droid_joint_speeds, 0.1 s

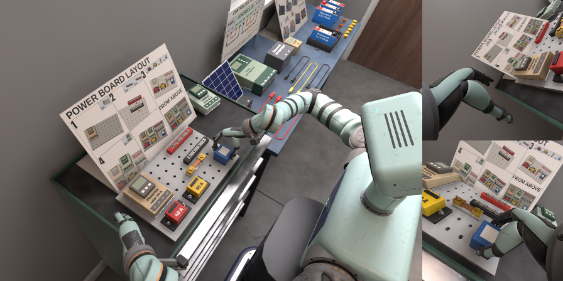R joints 55 52 -43 131 77 -99 116, 437 -79 51, -3 38 -92, 100 0 -3, 51, tips 13 6 104, 18 69 105, 4 69 105. L joints 25 114 -25 127 65 -18 48, 470 329 136, 42 -8 -91, -82 41 -41, 77, tips 13 6 105, 18 -84 106, 3 -84 106. Torso joints 266. Base. Camera 221 463 830, 28 -56 -78, -83 -55 10

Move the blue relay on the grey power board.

[0.30, 0.03, -0.06, 0.01, 0.29, -0.28, 0.29, 0.39, -0.001, 0.014, 0.000, -0.010, -0.015, 0.000, 0.000, -0.045, 0.000, 0.00, 0.00, 0.00, 0.00, 0.01, 0.00, -0.01, 0.04, 0.000, 0.000, 0.000, 0.000, 0.000, 0.000, 0.000, 0.000, 0.000, 0.000, 0.000, 0.000, 0.00]
